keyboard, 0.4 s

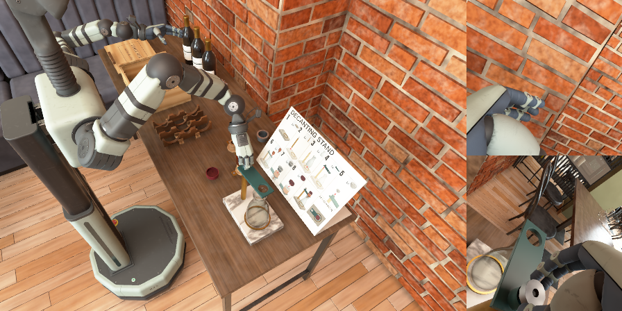R 51 841 647, 2 100 -1, 26 -1 -96, 24, tips 12 18 104, 20 54 105, 5 55 105, -8 34 55. L -242 691 1177, 81 18 -56, -57 2 -82, 81, tips 13 10 103, 18 -89 104, 3 -89 105, -11 -90 102. Base. Camera 1112, 1 78 63, 100 -1 0

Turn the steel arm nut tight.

R> x19 thumb 1 16 -6 index -1 -8 -4 middle 0 -8 -4 ring 1 0 -4
